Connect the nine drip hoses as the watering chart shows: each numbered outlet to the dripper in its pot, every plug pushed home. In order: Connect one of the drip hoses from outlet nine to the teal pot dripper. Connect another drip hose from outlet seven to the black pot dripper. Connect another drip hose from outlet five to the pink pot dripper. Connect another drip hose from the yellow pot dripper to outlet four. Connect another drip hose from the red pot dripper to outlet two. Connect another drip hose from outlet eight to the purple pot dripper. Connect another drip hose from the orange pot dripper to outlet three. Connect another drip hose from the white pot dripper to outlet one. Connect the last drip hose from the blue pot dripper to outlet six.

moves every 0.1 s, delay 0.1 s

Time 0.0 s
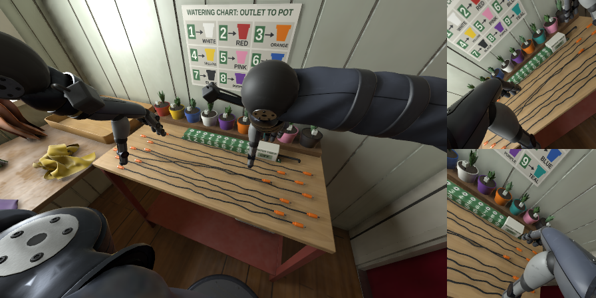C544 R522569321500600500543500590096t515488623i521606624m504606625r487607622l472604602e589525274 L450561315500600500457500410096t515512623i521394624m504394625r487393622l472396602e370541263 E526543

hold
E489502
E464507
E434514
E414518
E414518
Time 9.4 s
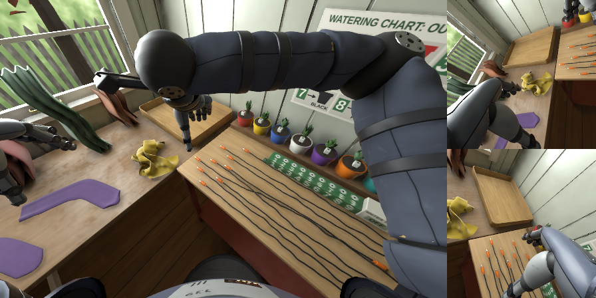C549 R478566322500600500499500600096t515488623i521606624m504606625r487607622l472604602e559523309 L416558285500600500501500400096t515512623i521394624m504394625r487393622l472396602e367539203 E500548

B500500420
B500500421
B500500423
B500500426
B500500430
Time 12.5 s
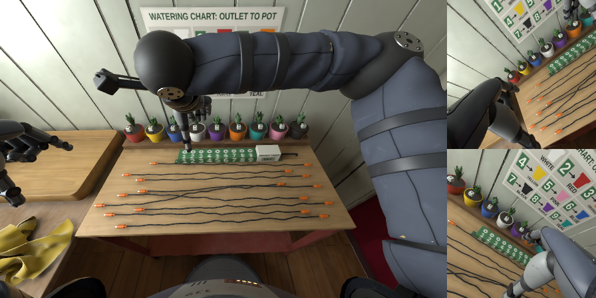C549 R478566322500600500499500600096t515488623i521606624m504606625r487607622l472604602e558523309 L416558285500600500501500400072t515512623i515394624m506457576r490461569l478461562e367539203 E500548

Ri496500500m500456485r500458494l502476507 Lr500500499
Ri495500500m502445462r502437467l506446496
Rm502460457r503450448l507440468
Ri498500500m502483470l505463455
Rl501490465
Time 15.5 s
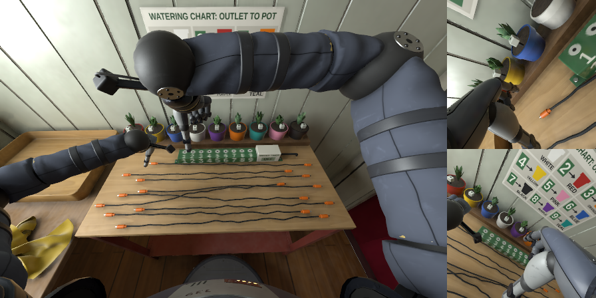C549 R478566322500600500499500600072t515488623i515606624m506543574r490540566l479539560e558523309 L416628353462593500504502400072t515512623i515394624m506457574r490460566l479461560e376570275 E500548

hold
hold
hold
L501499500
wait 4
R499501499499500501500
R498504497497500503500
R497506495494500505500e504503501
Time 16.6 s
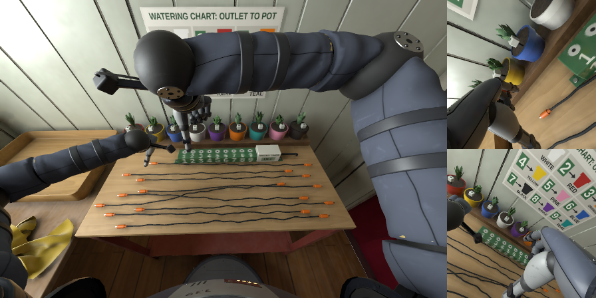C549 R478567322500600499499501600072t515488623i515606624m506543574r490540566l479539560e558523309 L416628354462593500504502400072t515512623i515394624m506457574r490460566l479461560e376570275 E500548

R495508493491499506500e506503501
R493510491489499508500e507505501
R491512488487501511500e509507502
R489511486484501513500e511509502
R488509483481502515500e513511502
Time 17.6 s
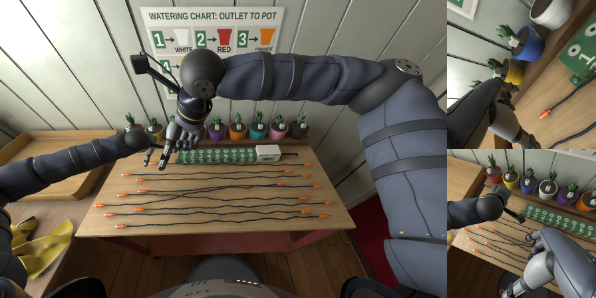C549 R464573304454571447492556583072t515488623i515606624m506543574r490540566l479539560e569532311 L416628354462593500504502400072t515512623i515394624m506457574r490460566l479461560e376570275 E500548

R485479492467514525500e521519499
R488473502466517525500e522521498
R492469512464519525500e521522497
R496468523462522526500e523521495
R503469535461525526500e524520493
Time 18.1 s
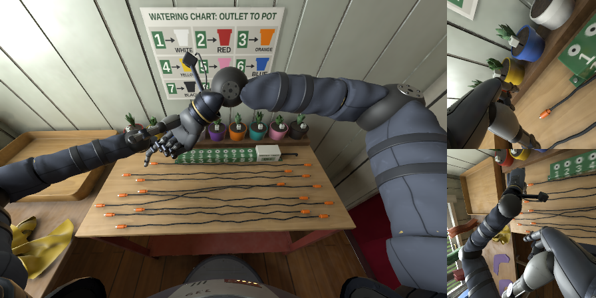C549 R455558302418503442476589539072t515488623i515606624m506543574r490540566l479539560e580543310 L416628353462593500504502400072t515512623i515394624m506457574r490460566l479461560e376570275 E500548

R512474548460527525500e523521492
R521481559459529524500e524523491
R532491568459531523500e524524489
R544505574458533522500
R556520577456535521500
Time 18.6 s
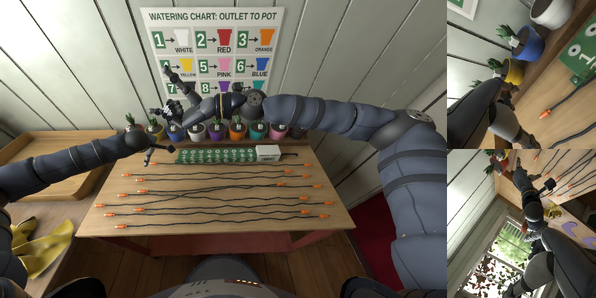C549 R463544333419443513442581492072t515488623i515606624m506543574r490540566l479539560e593554306 L416628354462593500504502400072t515512623i515394624m506457574r490460566l479461560e376570275 E500548

R569535575453537522500
R583550569451540523500
R598565557449542526500
R606574540449543530500
R604573521454542531500e528512472
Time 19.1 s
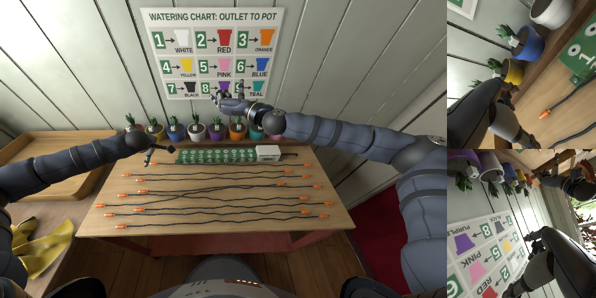C549 R507567376485477596407535494071t515488623i515606624m506543574r490540566l479539560e607564296 L416628353462593500504502400072t515512623i515394624m506457574r490460566l479461560e376570275 E500548

R594565505461540530500e524503475
R583556493468539529500e521503476
R573548486474537527500e518503477
R565541481479535525500e516501478
R558534478483533523500e515498479
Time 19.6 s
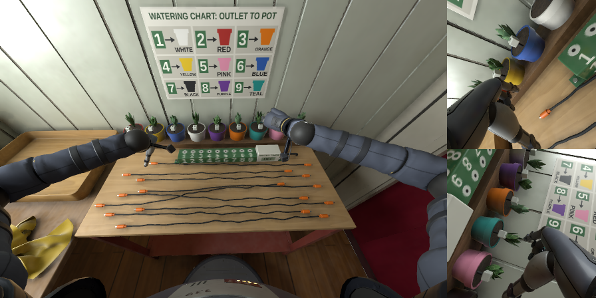C549 R559605378544554572416496554072t515488623i515606624m506543574r490540566l479539560e621568281 L416628353462593500504502400072t515512623i515394624m506457574r490460566l479461560e376570275 E500548

R550529477486531520500e513498481
R543524477488529517500e510498484
R537520477490526515500
R532516479492523513500
R527514481494521510500
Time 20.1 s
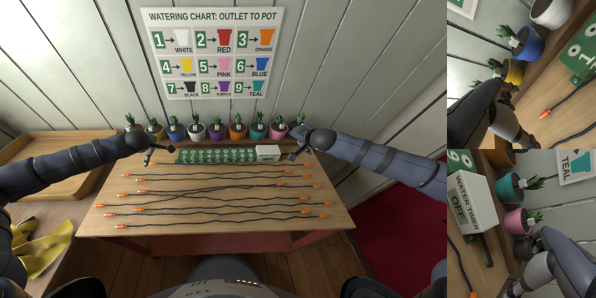C549 R586622363545585526462492592072t515488623i515606624m506543574r490540566l479539560e628567270 L416628353462593500504502400072t515512623i515394624m506457574r490460566l479461560e376570275 E500548

R522510484495518508500
R517508487496514506500
R512506490497510504500
R508503493498506502500
R503501497499503501500
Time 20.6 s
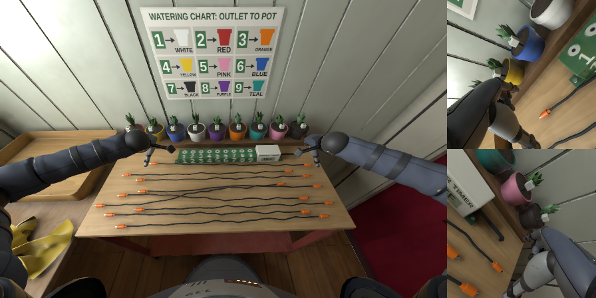C549 R597628354537593505493498600072t515488623i515606624m506543574r490540566l479539560e630567265 L416628353462593500504502400072t515512623i515394624m506457574r490460566l479461560e376570275 E500548

hold
R500500500
hold
hold
R502515500501503497500t500507502i500493502 L498512499500501506500t500493502i500507502
R504530500501507493500t500512502i500489502e492511513 L496525499500502512500t500488501i500511501
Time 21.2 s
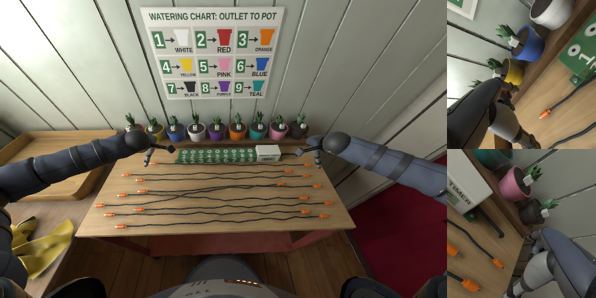C549 R598628353536593503496499600072t515488623i515606624m506543574r490540566l479539560e630567265 L416628353462593500504502400072t515512623i515394624m506457574r490460566l479461560e376570275 E500548

R504535501500508493500t500511501i500488501 L496533500500503514500t500489501i500512501
R503531502500506494500t500510499i500489495 L496534501500503513500t500490499i500512495
R502526500500504495500t500508494i500490490 L497530500500502509500t500491494i500512487
R501520499500502497500t500510488i501488483 L499523499500501505500t500489487i501512483
R501514499t501511484i501489487 L500516499t501489484i501510488
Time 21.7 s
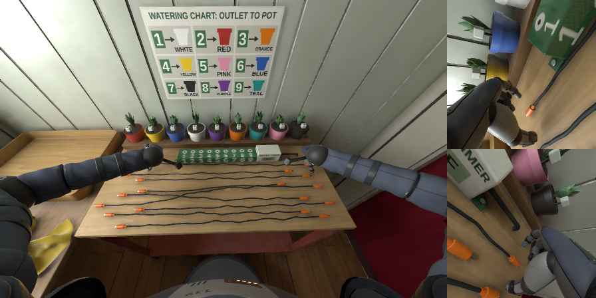C549 R601644353546589498508498600045t515504623i515586621m506543574r490540566l479539560e626574271 L413643353443582502499501400044t515495623i515415620m506457574r490460566l479461560e381578279 E500548

R501513500500500500500t504512487i501490492 L500512499500500501500t502489488i501510495
R500509501t504514493i501490498 L500507501t503487494i501510499
Ri501490500 L500503501i500505500
Rt503511500i500495501 Lt503489500i501505500
Rt501500500i500496500 Lt501500500i500505500
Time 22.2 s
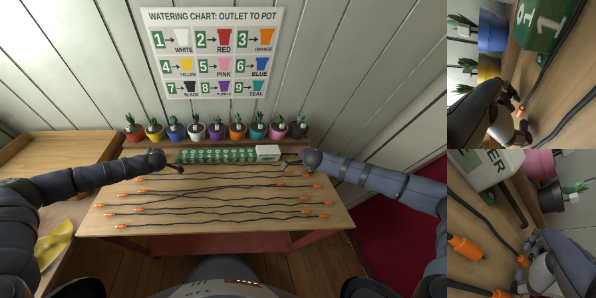C549 R601648354547588498508498600018t516522606i517569607m506543574r490540566l479539560e624576272 L413648354441581502499502400019t515477607i517430608m506457574r490460566l479461560e383580280 E500548

Rt500498500i500495500 Lt501502500i501505500
Rt501499500i501495500 Lt501500500i501505500
Rt501502500i501495500 Lt501498500i501505500
Rt501504500i501495500 Lt501496500i500505500
Rt501505500 L500503499t501495500i500505500
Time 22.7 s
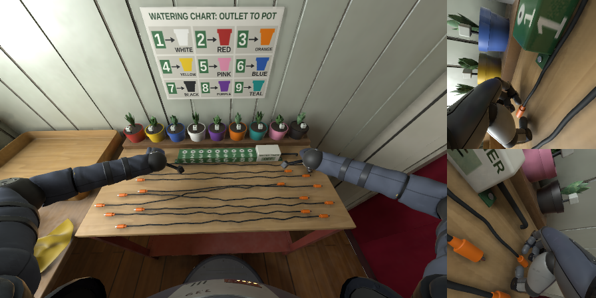C549 R601648354547588498508497600013t517525606i518564607m506543574r490540566l479539560e624576272 L413648354441581503499502400013t516474606i518436608m506457574r490460566l479461560e383580280 E500548

Ri500496501 Li501505500
Rt501504501i500496501 Lt501497500
Rt500504501i500496501 Lt501497500i501505500
Rt500504500i500496500 Lt500497500
Rt501504500i501495500 Lt500496500i500504500
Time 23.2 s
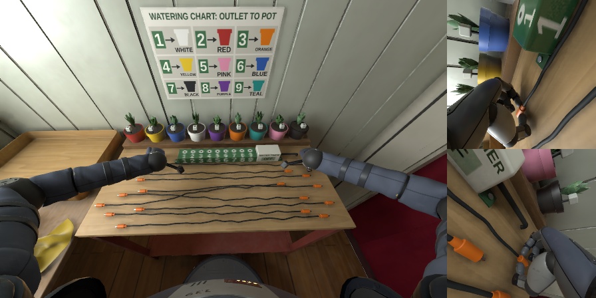C549 R601648354547588499508497600004t517531606i518558608m506543574r490540566l479539560e624576272 L413648354441581503499502400005t517469606i519441607m506457574r490460566l479461560e383580280 E500548

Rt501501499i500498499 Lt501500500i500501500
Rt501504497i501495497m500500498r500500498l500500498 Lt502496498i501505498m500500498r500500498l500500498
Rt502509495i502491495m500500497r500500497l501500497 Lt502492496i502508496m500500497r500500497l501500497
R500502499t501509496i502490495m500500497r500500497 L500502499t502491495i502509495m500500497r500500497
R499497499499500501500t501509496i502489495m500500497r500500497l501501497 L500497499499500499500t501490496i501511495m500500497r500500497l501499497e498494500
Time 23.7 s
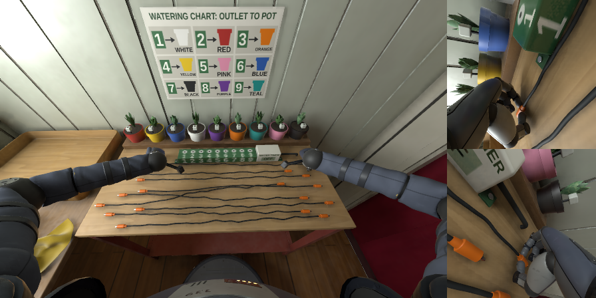C549 R601648354547588498508497600001t518534605i519557607m506543572r490540565l479539558e624576272 L413648354441581503499502400002t517466606i519443607m506457572r490460564l479461558e383580280 E500548

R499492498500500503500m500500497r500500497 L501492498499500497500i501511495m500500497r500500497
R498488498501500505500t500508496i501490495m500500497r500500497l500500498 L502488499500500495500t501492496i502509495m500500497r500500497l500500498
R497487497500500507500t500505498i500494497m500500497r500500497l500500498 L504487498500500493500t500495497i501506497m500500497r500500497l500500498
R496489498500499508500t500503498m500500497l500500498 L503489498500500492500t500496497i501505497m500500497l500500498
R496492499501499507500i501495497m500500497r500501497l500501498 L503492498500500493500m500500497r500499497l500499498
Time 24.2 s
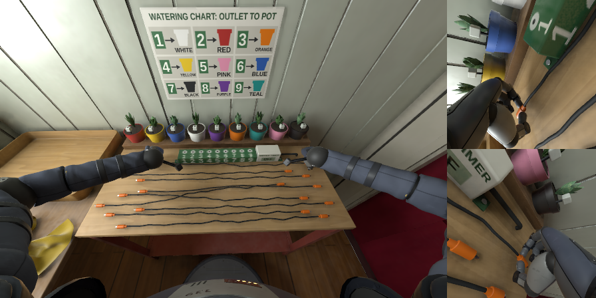C549 R600644353540591498509498600001t518534606i518557608m506543567r490540560l479540554e626573270 L414644353447585502499502400002t518466607i518443608m506457567r490460560l479460554e380577278 E500548

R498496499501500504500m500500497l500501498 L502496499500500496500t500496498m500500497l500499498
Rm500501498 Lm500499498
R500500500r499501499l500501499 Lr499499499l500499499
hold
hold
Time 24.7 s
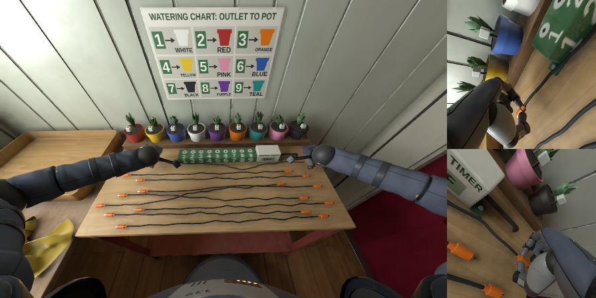C549 R598642352534594499508498600001t518534606i518557608m506544563r490541557l478542551e628572267 L416642352453588502499502400002t518466606i518443608m506456563r490459557l478458551e379576276 E500548

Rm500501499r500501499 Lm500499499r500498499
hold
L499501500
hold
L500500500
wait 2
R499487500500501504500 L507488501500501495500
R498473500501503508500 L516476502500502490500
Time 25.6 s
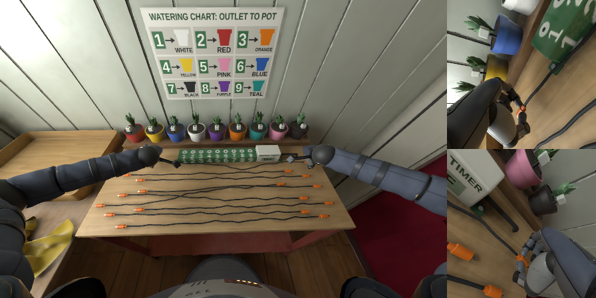C549 R598642352534594499508498600002t518534606i518557608m506545563r490542556l478542551e628572267 L415642352453588502499502400003t518466606i518443608m506455563r490457556l478458551e379576276 E500548

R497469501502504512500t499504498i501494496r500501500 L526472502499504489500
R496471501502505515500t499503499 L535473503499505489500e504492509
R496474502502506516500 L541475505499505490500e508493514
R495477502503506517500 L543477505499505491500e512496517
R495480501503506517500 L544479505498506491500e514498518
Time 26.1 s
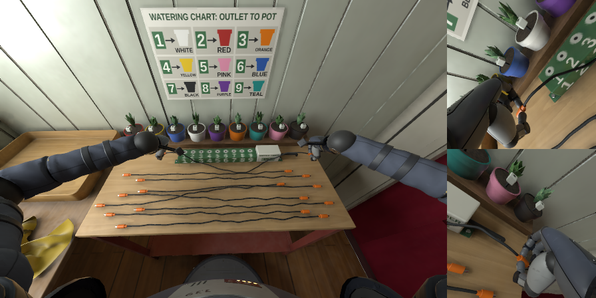C549 R596627353512599500517498598002t517534606i518557608m506545562r490543556l478542551e631566263 L432629355471596504492502400003t518466606i518443608m506455563r490457556l478458551e380572279 E500548

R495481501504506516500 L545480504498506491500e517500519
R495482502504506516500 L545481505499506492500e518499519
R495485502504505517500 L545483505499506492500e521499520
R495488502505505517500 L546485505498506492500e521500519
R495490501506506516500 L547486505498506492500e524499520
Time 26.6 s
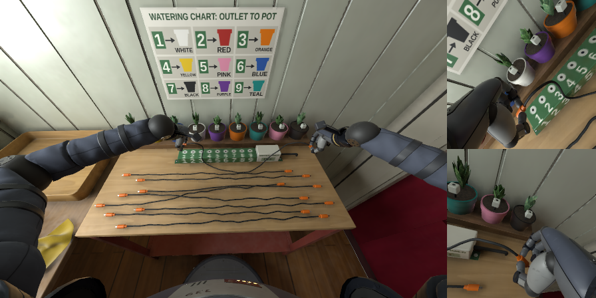C549 R591617354480598508529498596002t517534606i518557608m506545562r490543556l478542551e634563257 L458618357487599504481501402003t518466606i518443608m506455563r490457556l478458551e389571290 E500548

R495491501506506516500 L547488505498506492500
R495492501506506516500 L547489505498506491500
R494493501507506516500 L547491505498506491500
R494494501507506515500 L547493505497506492500
R495496501507506515500 L548496505497506492500
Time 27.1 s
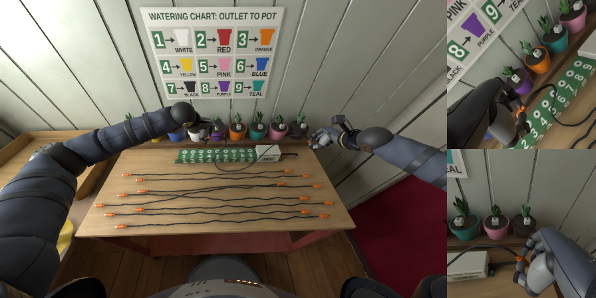C549 R587612356453585523540498592002t517534606i518557608m506545562r490543556l478542551e636561250 L485612360503600500469501405003t518466606i518443608m506455563r490457556l478458551e403572300 E500548

R495496502508506515500 L548497506497506492500e532502513
R494497502508506515500 L548499505497506492500t499496498i501506497e533502512
R494497502509506515500 L548500505497506491500t499495497i501507496e534504510
R494498501509506514500 L548502506496506490500t500494496i502508495
R494498501509506514500 L547504506495505489500t501493496i502509494
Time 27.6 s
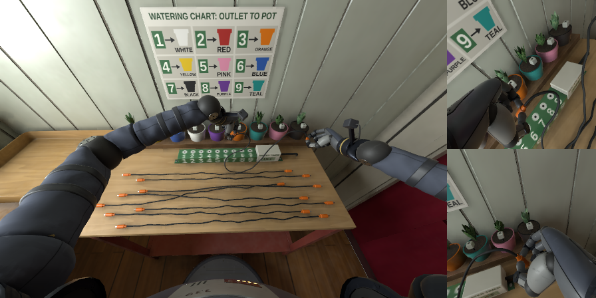C549 R583609357435564540551498586002t517534606i518557608m506545562r490543556l478542551e637561246 L512610363518598491458500409002t517466606i518443608m506455563r490457556l478458551e422574308 E500548

R494499502509505514500 L543509505494505488500t501491496i502510494
R494500502509505513500 L536515505493505486500t501491495i502511493
R495500501508505511500 L520521504492503485500
R496499501506504509500t500504498 L505524503491501485500
R497499501504502505500t500503498e497516496 L497524503491499484500
